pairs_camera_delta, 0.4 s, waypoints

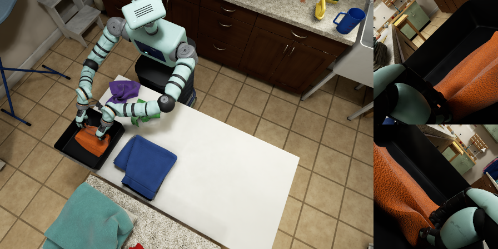R -601 3 1249, -6 53 85, -42 75 -50, 4, tips 19 32 103, 18 50 106, 8 48 106. L -473 64 1197, -14 38 91, 51 -77 39, 3, tips 13 -26 105, 18 -41 105, 2 -42 105. Base. Camera 2014, 1 -37 -93

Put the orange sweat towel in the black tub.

R: position x=+2 y=-1 z=+4 rotation rx=+0.4 ry=+0.3 rz=-0.1 grip=-4 thumb thumb_x=+0 thumb_y=+34 thumb_z=-20 index index_x=-3 index_y=-26 index_z=-15 middle middle_x=-4 middle_y=-15 middle_z=-8 | L: position x=+2 y=+2 z=+16 rotation rx=-2.2 ry=-1.5 rz=+0.6 grip=-3 thumb thumb_x=+4 thumb_y=-41 thumb_z=-23 index index_x=-5 index_y=+27 index_z=-17 middle middle_x=+3 middle_y=+12 middle_z=-7 | base forward=+0 left=+0 turn_left=+0.0
